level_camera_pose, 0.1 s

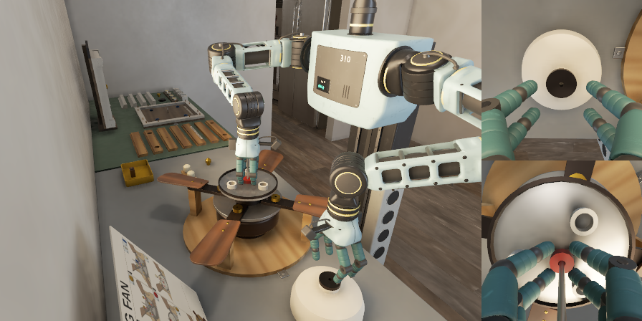R 16 460 787, 0 100 0, -13 0 -99, 16, tips 18 -16 131, 19 16 131, -19 16 131, -19 -16 131. L 196 505 496, 0 100 0, -42 0 91, 54, tips 19 35 131, 19 -35 131, -19 -35 131, -19 35 131. Base. Camera 631, 0 46 89, 100 1 0
R504615447500600500487500401016t500500500i500500500m500500500r500500500 L549626374500600500458500591054t500500500i500500500m500500500r500500500 B500500500

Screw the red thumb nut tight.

R504616447500600500493500400016m500501500r500499500
